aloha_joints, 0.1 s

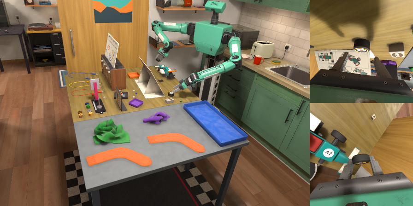R joints 91 61 -114 130 -124 98 43, 448 -374 131, 16 -51 -85, 44 -73 52, 45. L joints 74 35 -99 71 118 -24 -45, 770 129 64, 42 -63 -65, 84 54 2, 71. Torso joints 712. Base. Camera 2180 1169 954, -64 -57 -51, -69 72 6
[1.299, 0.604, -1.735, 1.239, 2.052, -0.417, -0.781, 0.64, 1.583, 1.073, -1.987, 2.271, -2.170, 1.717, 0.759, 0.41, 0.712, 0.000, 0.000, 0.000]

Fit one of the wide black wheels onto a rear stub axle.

[1.299, 0.604, -1.735, 1.238, 2.052, -0.417, -0.781, 0.64, 1.536, 1.071, -1.971, 2.355, -2.239, 1.728, 0.976, 0.32, 0.712, 0.000, 0.000, 0.000]
